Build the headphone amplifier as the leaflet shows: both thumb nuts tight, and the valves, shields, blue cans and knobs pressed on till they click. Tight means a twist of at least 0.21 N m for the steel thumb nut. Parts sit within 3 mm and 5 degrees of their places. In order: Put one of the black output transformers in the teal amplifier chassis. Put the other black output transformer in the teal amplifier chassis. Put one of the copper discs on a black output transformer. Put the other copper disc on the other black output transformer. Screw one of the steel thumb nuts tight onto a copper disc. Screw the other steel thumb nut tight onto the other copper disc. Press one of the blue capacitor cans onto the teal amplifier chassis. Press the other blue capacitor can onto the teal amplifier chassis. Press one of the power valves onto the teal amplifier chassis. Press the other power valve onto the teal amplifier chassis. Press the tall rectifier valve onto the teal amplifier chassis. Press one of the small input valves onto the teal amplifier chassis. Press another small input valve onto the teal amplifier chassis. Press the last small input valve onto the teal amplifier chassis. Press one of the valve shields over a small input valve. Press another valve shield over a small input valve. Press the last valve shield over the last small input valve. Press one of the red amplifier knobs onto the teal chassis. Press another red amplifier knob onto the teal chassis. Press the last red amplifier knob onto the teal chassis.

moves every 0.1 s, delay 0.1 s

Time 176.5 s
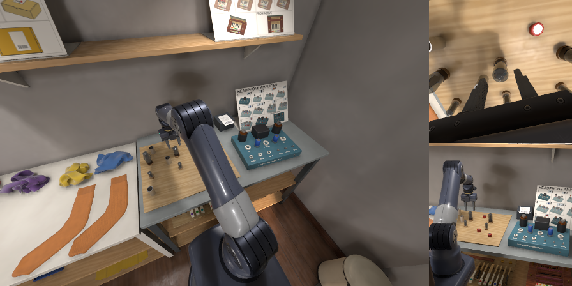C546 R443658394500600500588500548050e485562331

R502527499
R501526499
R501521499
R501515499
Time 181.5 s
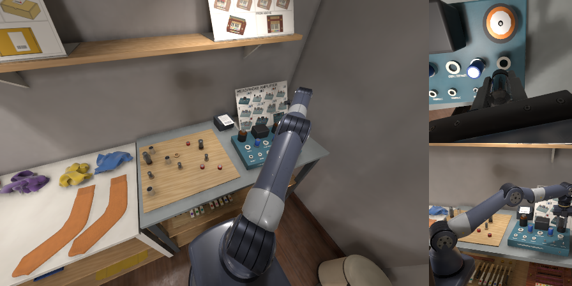C546 R610649416500600499587501548030e566582343

R502522503
R500510500
hold
R500499499
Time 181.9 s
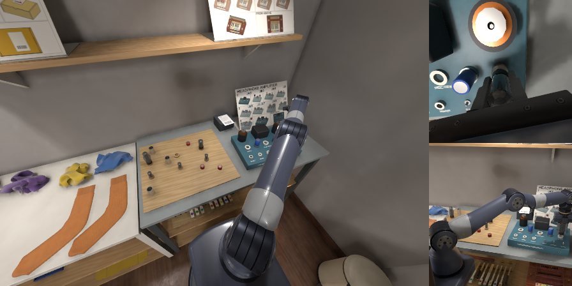C546 R611658417500600499587500549030e568589345

hold
hold
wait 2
R498499499
R497499498
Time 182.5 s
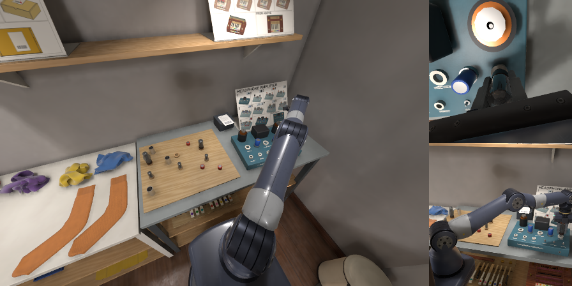C546 R611658417500600499587500548030e568589345

hold
R499498499
hold
hold
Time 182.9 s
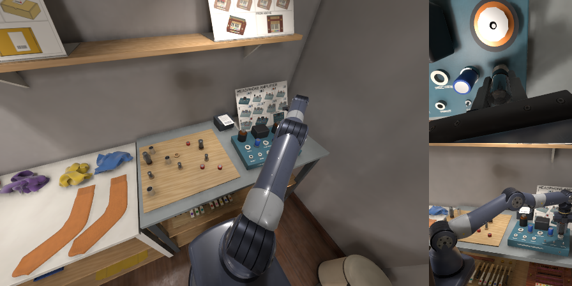C546 R611658417500600499587500548030e568588345

R500500499
R500502500
R499504500
R499504499
R499504499
